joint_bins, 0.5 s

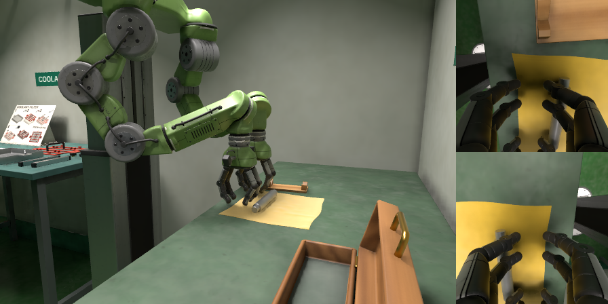R joints -28 -46 66 93 121 147 -26, 316 -72 32, 0 0 -100, -100 9 0, 34, tips 18 -25 146, 18 25 146, -18 25 146, -18 -25 146. L joints -30 -44 70 84 122 145 -34, 330 56 32, 0 0 -100, 100 -9 -1, 34, tips 18 25 147, 18 -26 147, -18 -25 147, -18 26 147. Torso joints 727. Base. Camera 566 -895 311, -32 93 -17, 95 33 0

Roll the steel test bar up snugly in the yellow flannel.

129 139 108 130 141 112 140 59 128 129 129 128 125 128 128 125 128 128 131 128 129 137 109 130 140 113 139 55 128 126 127 128 132 127 128 131 127 128 124 127 128 128 128 128
